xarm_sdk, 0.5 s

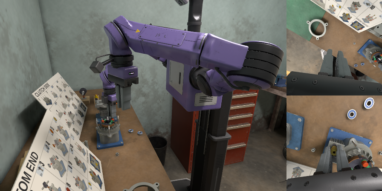R 466 -41 109, 0 0 -100, -54 84 0, 16. L 421 330 317, 0 0 -100, 48 -88 0, 13. Base. Camera 451 849 534, -16 -93 -34, -98 18 -1
right.set_servo_cartesian([466.5, -41.2, 109.0, -180.0, -0.2, -147.0])
right.set_gripper_position(144)
left.set_servo_cartesian([420.5, 330.1, 317.0, 180.0, -0.2, 28.4])
left.set_gripper_position(118)
base.move(0.0, 0.0, 0.0)

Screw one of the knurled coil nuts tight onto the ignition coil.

right.set_servo_cartesian([466.6, -42.1, 110.9, -180.0, -0.2, -163.7])
right.set_gripper_position(0)
left.set_servo_cartesian([420.4, 329.7, 317.2, 180.0, -0.3, 28.4])
base.move(-0.1, 0.0, 0.0)
